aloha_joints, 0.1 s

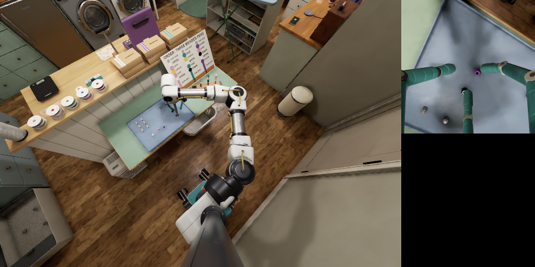R joints 95 49 -86 101 89 -94 -39, 634 -260 60, 0 -1 -100, -2 100 -1, 45, tips 0 -29 200, 25 14 200, -25 15 200. Torso joints 254. Base. Camera 130 -45 951, 27 -23 -93, -66 -75 0
[1.667, 0.855, -1.496, 1.761, 1.553, -1.633, -0.688, 0.26, 0.000, -0.029, 0.200, 0.025, 0.014, 0.200, -0.025, 0.015, 0.200, 0.254, 0.000, 0.000, 0.000]

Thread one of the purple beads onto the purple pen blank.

[1.645, 0.832, -1.498, 1.778, 1.538, -1.615, -0.649, 0.26, 0.000, -0.029, 0.200, 0.025, 0.015, 0.200, -0.025, 0.015, 0.200, 0.254, 0.000, 0.000, 0.000]
